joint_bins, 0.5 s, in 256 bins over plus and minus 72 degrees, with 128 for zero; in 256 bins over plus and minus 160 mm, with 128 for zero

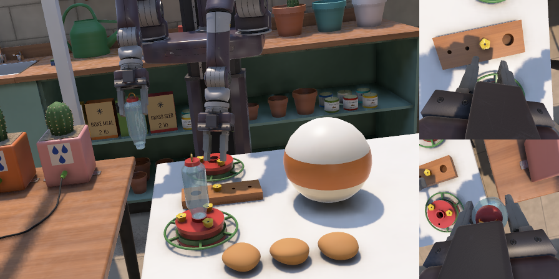R joints -6 27 30 105 -1 -9 1, 501 -143 230, 45 5 -89, 11 -99 0, 56. L joints -10 62 16 82 4 -5 -4, 577 101 106, 42 -7 -91, -16 -99 0, 36. Torso joints 774. Camera 1797 337 616, -92 -19 -34, -16 98 -11

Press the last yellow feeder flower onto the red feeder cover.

128 128 128 128 128 128 128 134 130 140 122 115 128 135 127 99 128
